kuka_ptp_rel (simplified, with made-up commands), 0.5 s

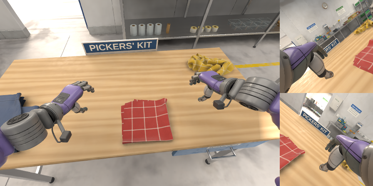R joints 22 73 -27 127 25 -43 52, 445 -267 961, 25 5 -97, 95 17 26, 59, tips 15 10 124, 21 84 125, 4 84 125, -13 85 121. L joints 32 68 -50 130 -10 -36 72, 439 173 958, 46 -18 -87, -81 32 -49, 60, tips 15 -9 124, 21 -84 125, 4 -84 125, -13 -85 121. Torso joints 496. Base. Head -5 52. Camera 124 -4 1382, 61 -5 -79, -9 -100 0

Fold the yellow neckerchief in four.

R: PTP_REL {A1 0.17, A2 -0.18, A3 -0.07, A4 0.07, A5 -0.01, A6 -0.27, A7 -0.11}
R: GRIP(59.2)
L: PTP_REL {A1 -0.09, A2 0.11, A3 0.08, A4 -0.10, A5 -0.06, A6 0.21, A7 0.15}
L: GRIP(59.8)
SET_base({forward 2.2, left -33.1, turn_left 0.13})
